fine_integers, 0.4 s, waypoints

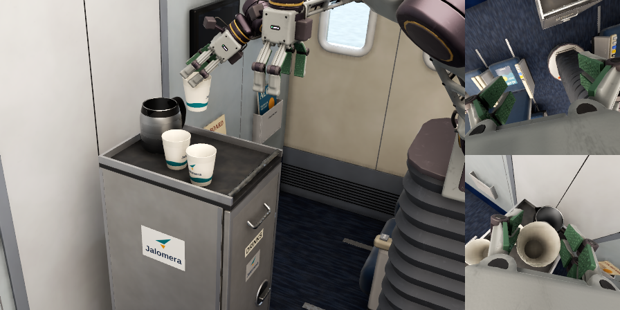R 768 50 1246, 67 28 -69, 38 -92 0, 73. L 435 263 1347, 0 0 -100, 0 -100 0, 112. Camera 49 1181 1710, 41 -78 -47, -88 -48 3
76845,5049,124570,-26967,-5367,-11648,7313,43453,26298,134731,-31415,-16,19,11200

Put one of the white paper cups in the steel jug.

87771,6360,125050,-26954,-5352,-11728,7289,43449,26312,134720,-31418,-16,11,11200
